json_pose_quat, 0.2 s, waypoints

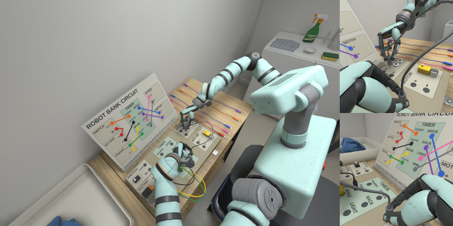R 491 112 941, -38 57 -73, 83 56 1, 2, tips 13 29 105, 13 49 106, 6 38 54. L 393 205 942, -36 -53 -77, -82 57 -1, 0, tips 13 -31 104, 13 -50 105, 6 -37 53. Base. Camera 221 446 1568, 48 -43 -77, -74 -67 -9
{"right": {"position": [0.491, 0.112, 0.941], "rotation": [0.321, -0.437, -0.822, -0.174], "gripper": 0.002, "thumb": [0.013, 0.029, 0.105], "index": [0.013, 0.049, 0.106], "middle": [0.006, 0.038, 0.054]}, "left": {"position": [0.393, 0.205, 0.942], "rotation": [0.301, 0.435, -0.833, 0.164], "gripper": 0.000, "thumb": [0.013, -0.031, 0.104], "index": [0.013, -0.050, 0.105], "middle": [0.006, -0.037, 0.053]}, "base": [0.000, 0.000, 0.000]}

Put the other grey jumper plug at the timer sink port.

{"right": {"position": [0.490, 0.114, 0.931], "rotation": [0.320, -0.437, -0.822, -0.174], "gripper": 0.000, "thumb": [0.014, 0.036, 0.103], "index": [0.014, 0.042, 0.103], "middle": [0.006, 0.038, 0.055]}, "left": {"position": [0.392, 0.208, 0.932], "rotation": [0.299, 0.441, -0.831, 0.160], "thumb": [0.016, -0.044, 0.099], "index": [0.015, -0.038, 0.100], "middle": [0.006, -0.038, 0.052]}}
